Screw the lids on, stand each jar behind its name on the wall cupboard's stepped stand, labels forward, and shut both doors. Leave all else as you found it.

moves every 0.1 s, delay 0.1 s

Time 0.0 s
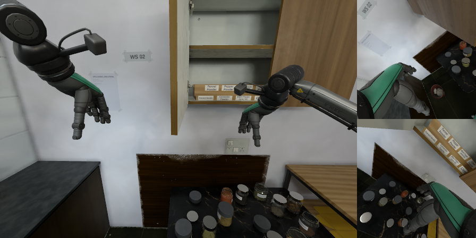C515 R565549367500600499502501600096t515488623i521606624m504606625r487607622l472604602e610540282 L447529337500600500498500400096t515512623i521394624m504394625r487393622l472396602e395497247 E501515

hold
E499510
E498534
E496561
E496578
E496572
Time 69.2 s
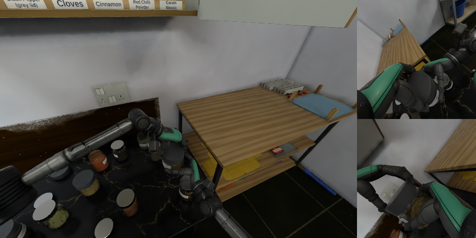C538 R497629342409500542542500591086t515494625i520594625m503595626r487594622l473591608e576610233 L498616342500600500404500471085t516507624i522406625m504407625r487413622l473414609e410576283 E500536

L501499499500542499500
L501499499500536500500
Rt500544500i501467498m501485500r501493500l500501500 L501500498500529500500
L501500498499525500500t495453500
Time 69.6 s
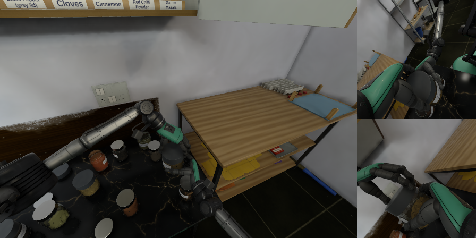C538 R497629342410500543543500590086t515494625i520594625m503595626r487594622l473591608e575610233 L498616342501600501403500526085t520507624i521406625m503408625r487414622l473414609e418574289 E500536

L500500498499522500500t491453500r501504500
Rl500498501 L500500498500519500500t487453499r501504500
L500500498500517500500
L500499498499515500500t483452499m503518498
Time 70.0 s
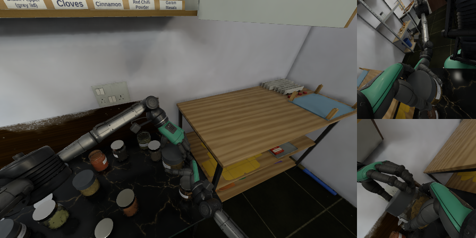C538 R497630342411500545545500589086t515494624i521594625m504595626r487594621l472591609e574610232 L499616342501600501413501549084t523507624i519406625m502408625r487415622l473414609e425572293 E500536

L500499498499511500500
L500500498500509501500t480453498r502504500
L500500497500508501500
L499500497499508500500t479452498m504518498
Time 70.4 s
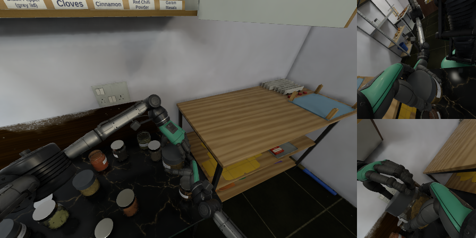C538 R497630342411500546546500589086t515494624i521594625m504595626r487594621l472590609e572611231 L499616342501600501418500557085t522507624i519406625m502408626r487416622l473414609e427571295 E500536

L499499498499508500500
L500499498499508500500
L500499498499508501500
L500500498499508501500
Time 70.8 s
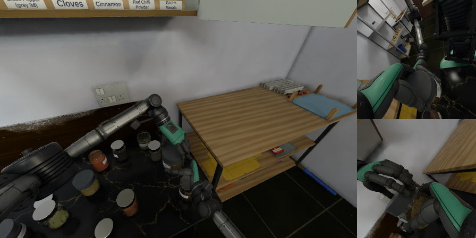C538 R497630342411500546546500589086t515494624i521594625m504595626r487594621l472590609e572611230 L499616342501600500420501561085t520507624i519406625m502408626r487415622l473414609e428571295 E500536

L500500498499509500500t480452498i503533498
L500500497500509500500
L499499497500508500500
L499499498499509501500
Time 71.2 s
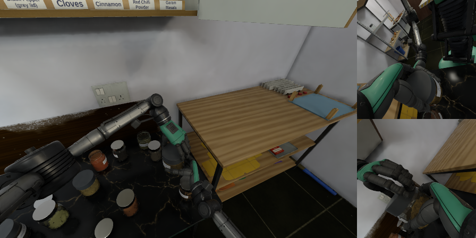C538 R497630342411501546546500589086t515494625i521594625m504595626r487594621l472590609e572611230 L499616342501600501423500564085t518508624i520406625m503408626r487415622l473414609e430570296 E500536

L499499498499512501500
L500500497499513501500
Rt501545500i499468498m500486499l500498501 L500500497499511500500
L499500497499509500500i501533497r501501499
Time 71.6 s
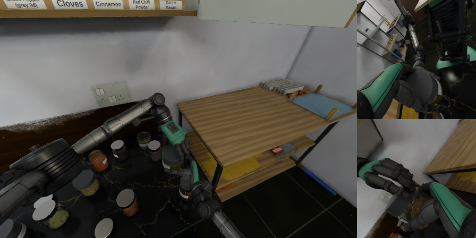C538 R497630342411500546546500589086t515494624i521594625m504594626r487594621l472590609e572611230 L499616342501600501429500570084t511507624i520406625m503409626r488416622l473414609e432569297 E500536

L498499497499508501500t494454499i501533497m503516498r501498500
Rt503545500l501500500 L499499497499508501500t496454499r500496500
Lt496454499r499500500
L499500497499507501500t497455500m503515498r499506499
